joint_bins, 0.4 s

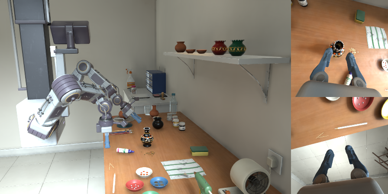R joints 148 36 51 127 63 -35 -7, 310 -191 170, 0 0 -100, 0 -100 0, 30. L joints 146 5 20 109 13 6 -6, 510 132 172, 70 -12 -71, -17 -98 0, 35. Torso joints 362. Base. Camera 302 -1251 611, 18 96 -21, 98 -18 -1

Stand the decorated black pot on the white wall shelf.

128 128 128 128 128 128 128 105 126 127 128 128 128 129 128 255 128 128 128 128
